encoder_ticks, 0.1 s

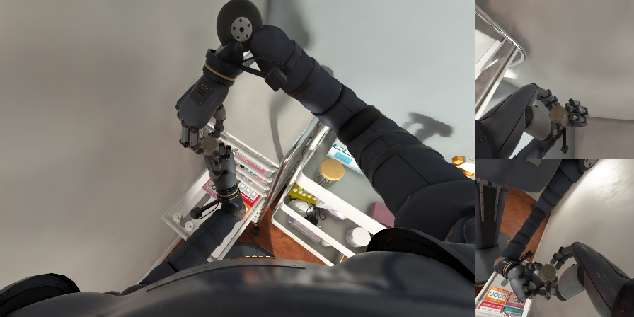R joints 58 15 -51 105 93 -98 -44, 379 26 1038, 0 1 -100, -59 81 1, 34, tips 16 23 124, 23 74 125, 6 69 124, -10 43 56, -22 42 51. L joints -2 -1 -47 79 29 82 121, 376 22 1012, 0 0 100, -98 -22 -1, 28, tips 10 -24 124, 23 -68 125, 5 -66 124, -10 -43 56, -22 -42 51. Torso joints 730. Camera 115 -8 1423, 48 -6 -88, -12 -99 0
2706,2219,1472,3248,3105,930,1548,34,16,23,124,23,74,125,6,69,124,-10,43,56,-22,42,51,2029,2037,1518,2943,2382,2984,3429,28,10,-24,124,23,-68,125,5,-66,124,-10,-43,56,-22,-42,51,730

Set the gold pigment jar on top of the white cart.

2708,2218,1470,3246,3110,923,1543,2,9,44,118,23,60,122,6,62,123,-10,43,56,-21,42,51,2030,2042,1517,2947,2386,2979,3436,13,28,-66,104,21,-45,117,6,-47,115,-10,-43,56,-21,-42,51,730
